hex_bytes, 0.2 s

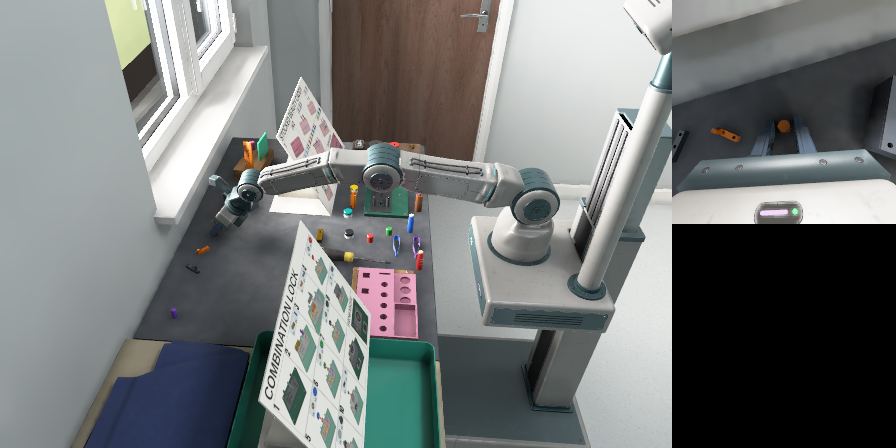R -350 986 1249, -57 80 19, 32 0 95, 27. Base. Camera 1005, 0 61 79, 100 0 0

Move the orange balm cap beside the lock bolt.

800800800800800800FFA800800800
